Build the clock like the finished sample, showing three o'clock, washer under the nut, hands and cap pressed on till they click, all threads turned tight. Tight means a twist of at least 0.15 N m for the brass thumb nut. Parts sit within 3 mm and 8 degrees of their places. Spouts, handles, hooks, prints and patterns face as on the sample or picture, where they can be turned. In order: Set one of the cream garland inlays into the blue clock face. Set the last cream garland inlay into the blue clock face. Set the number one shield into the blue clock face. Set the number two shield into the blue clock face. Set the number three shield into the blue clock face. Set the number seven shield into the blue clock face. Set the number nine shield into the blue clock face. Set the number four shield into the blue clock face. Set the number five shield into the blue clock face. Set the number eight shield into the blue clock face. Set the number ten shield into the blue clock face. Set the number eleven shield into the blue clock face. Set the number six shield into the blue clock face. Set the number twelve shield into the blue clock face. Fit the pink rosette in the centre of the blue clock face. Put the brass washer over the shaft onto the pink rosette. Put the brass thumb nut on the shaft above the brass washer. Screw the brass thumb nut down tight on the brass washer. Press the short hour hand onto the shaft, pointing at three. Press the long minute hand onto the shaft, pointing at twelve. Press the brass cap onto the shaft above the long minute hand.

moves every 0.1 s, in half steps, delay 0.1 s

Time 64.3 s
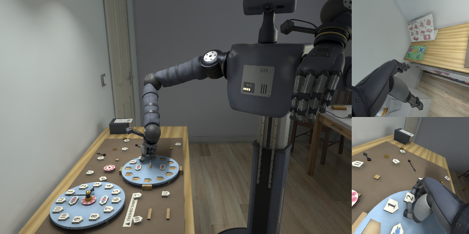C518 R455645524470596501503500600013t517527607i517566608m506545563r490543556l478542551e469557562 L568540376500600500566500575096t515512623i521394624m504394625r488393622l472396602e655531381

hold
hold
R500502500t501503499i501497498
Rt500500499i500499500
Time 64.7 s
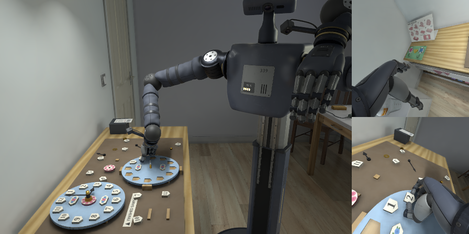C518 R456645524470596501503500600013t517527607i517566608m506545563r490543556l478542551e469557562 L568540376500600500566500575096t515512623i521394624m504394625r488393622l472396602e655531381

Rt500498500i500502500
R500502500t499497500i499503500
Rt499496501i499504500
hold
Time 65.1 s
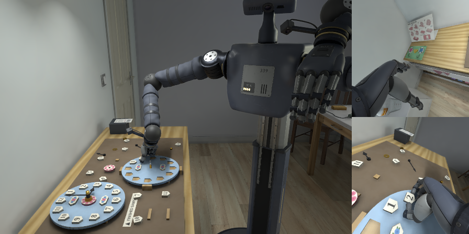C518 R456646524470596501503500600016t517525606i517568608m506545563r490543556l478542551e469557562 L568540376500600500566500575096t515512623i521394624m504394625r488393622l472396602e655531381

Rt499496501
Ri500501500
hold
Rt499498501
Rt499498501
